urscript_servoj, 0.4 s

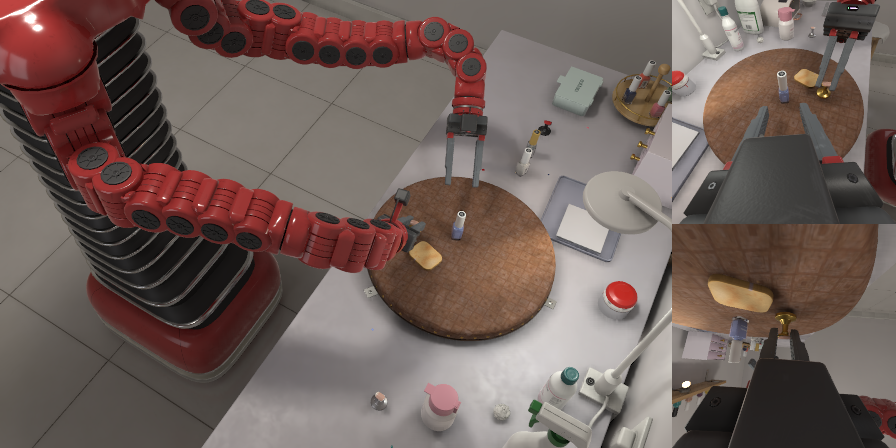R joints 29 31 -24 -4 55 -22 94, 682 127 39, 3 77 -64, -100 4 0, 18. L joints 50 25 -12 6 52 -33 -82, 727 248 84, 36 -76 -54, -91 -42 0, 46. Torso joints 532. Camera 941 -618 1129, -30 49 -82, 85 52 0
servoj([0.5014, 0.5427, -0.4235, -0.0631, 0.9528, -0.3827, 1.6373]) # right
rq_move(199) # right
servoj([0.8712, 0.4391, -0.2101, 0.1080, 0.9105, -0.5713, -1.4303]) # left
rq_move(109) # left
set_torso([0.532])

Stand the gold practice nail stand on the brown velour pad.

servoj([0.4901, 0.5374, -0.4191, -0.0641, 0.9431, -0.3763, 1.6286]) # right
rq_move(226) # right
servoj([0.8704, 0.4396, -0.2095, 0.1071, 0.9118, -0.5712, -1.4319]) # left
